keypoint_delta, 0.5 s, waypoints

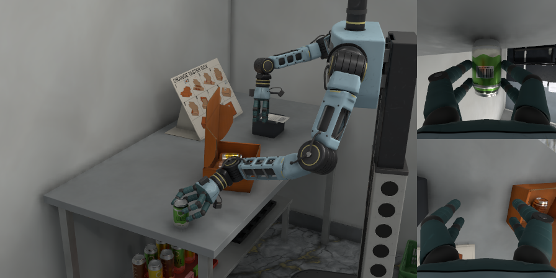R 213 786 2101, -5 97 -25, -20 -26 -94, 86, tips 19 -51 131, 19 51 131, -19 51 131, -19 -51 131. L -86 864 1491, -77 41 -50, 55 0 -84, 46, tips 19 31 131, 19 -31 131, -19 -31 131, -19 32 131. Base. Camera 922, 0 38 92, 100 0 0

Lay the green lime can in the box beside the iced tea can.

R500500500501501504499499496t500499500i500500500m500500500r500499500 L500500500491500514510500485t500488497i500519495m500518495r500483496 B500500500
